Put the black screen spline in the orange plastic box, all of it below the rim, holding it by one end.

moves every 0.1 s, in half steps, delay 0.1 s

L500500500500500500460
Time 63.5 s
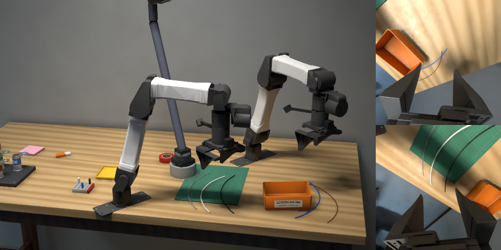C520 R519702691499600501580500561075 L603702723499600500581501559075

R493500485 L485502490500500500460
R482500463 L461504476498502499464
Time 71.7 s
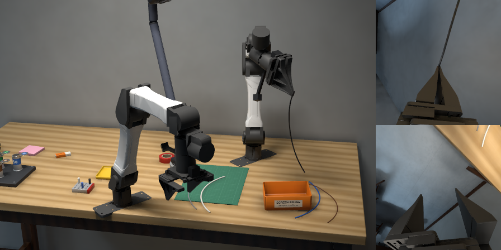C520 R492702640499600500580501560075 L585644695557531424580500560002

hold
hold
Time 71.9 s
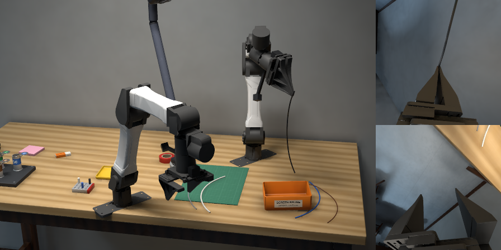C520 R492702640499600500580501560075 L585644695557531424580500560002

hold
hold
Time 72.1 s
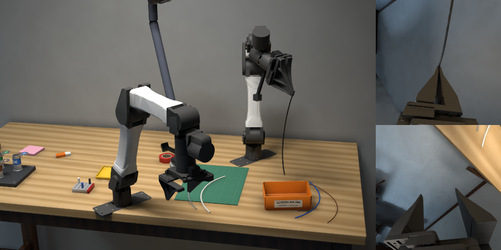C520 R492702640499600500580501560075 L585644695557531424580500560002

hold
hold
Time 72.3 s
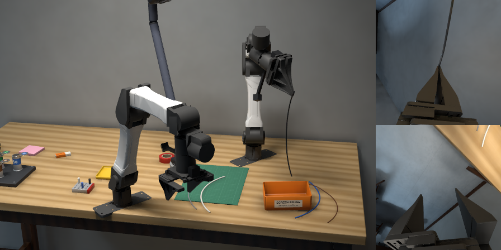C520 R492702640499600500580501560075 L585644695557531424580500560002

hold
hold
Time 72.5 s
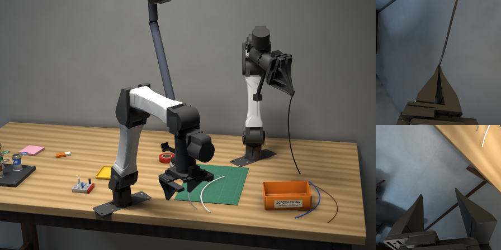C520 R492702640499600500580501560075 L585644695557531424580500560002

hold
hold
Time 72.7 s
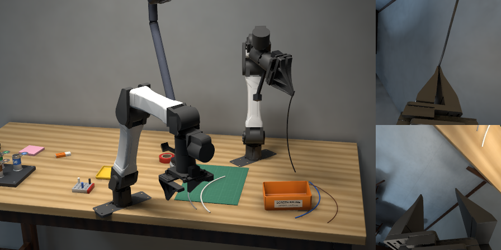C520 R492702640499600500580501560075 L585644695557531424580500560002

hold
hold
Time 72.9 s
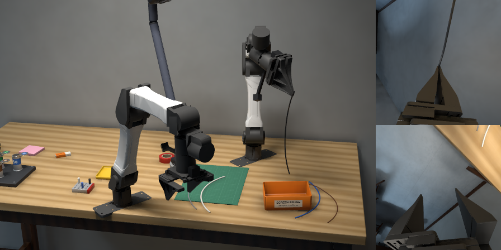C520 R492702640499600500580501560075 L585644695557531424580500560002

hold
hold
